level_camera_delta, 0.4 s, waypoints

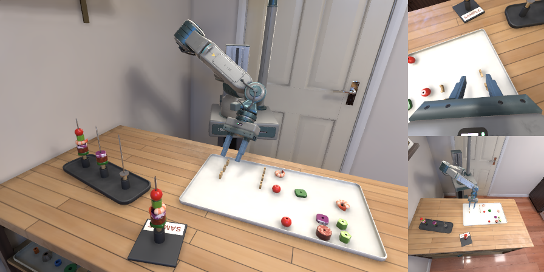R 101 388 680, -35 82 -46, -80 0 61, 45. Camera 471, 1 42 91, 100 -3 0

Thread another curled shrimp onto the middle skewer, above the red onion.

R652514502500478500500
